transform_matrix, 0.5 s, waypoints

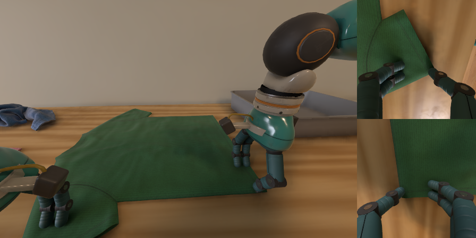R 382 -172 22, 1 0 -100, 100 0 1, 43, tips 0 -31 145, 12 29 147, -12 29 147. L 286 186 19, -1 0 -100, -100 1 1, 44, tips 0 31 146, 12 -30 146, -12 -30 146. Base. Head -3 27. Camera 199 -6 247, 89 -5 -45, -6 -100 0
right matrix: -0.005 1.000 0.008 0.382 1.000 0.005 -0.001 -0.172 -0.001 0.008 -1.000 0.022; gripper: 0.043; thumb: 0.000 -0.031 0.145; index: 0.012 0.029 0.147; middle: -0.012 0.029 0.147
left matrix: -0.006 -1.000 -0.007 0.286 -1.000 0.006 -0.001 0.186 0.002 0.007 -1.000 0.019; gripper: 0.044; thumb: 0.000 0.031 0.146; index: 0.012 -0.030 0.146; middle: -0.012 -0.030 0.146
base: 0.000 0.000 0.000
head: -0.060 0.464

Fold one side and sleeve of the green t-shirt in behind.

right matrix: -0.005 1.000 0.007 0.382 1.000 0.005 -0.001 -0.172 -0.001 0.007 -1.000 0.018; gripper: 0.044; thumb: 0.000 -0.032 0.146; index: 0.012 0.030 0.147; middle: -0.012 0.030 0.147
left matrix: -0.006 -1.000 -0.008 0.286 -1.000 0.006 -0.002 0.186 0.002 0.008 -1.000 0.017; gripper: 0.045; thumb: 0.000 0.032 0.145; index: 0.012 -0.031 0.147; middle: -0.012 -0.031 0.147
